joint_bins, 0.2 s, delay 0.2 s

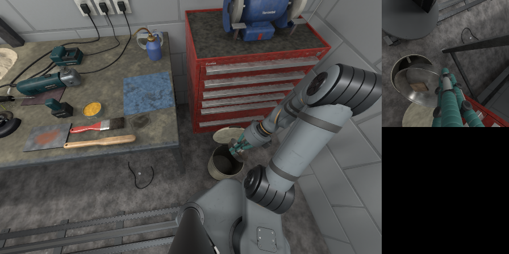R joints -45 16 35 133 18 42 91, 284 268 688, -44 9 -89, -88 17 45, 7. Torso joints 580. Base. Camera -23 220 1393, 26 37 -89, 82 -57 0

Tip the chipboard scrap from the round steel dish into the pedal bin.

141 129 161 102 130 151 114 0 128 128 128 128
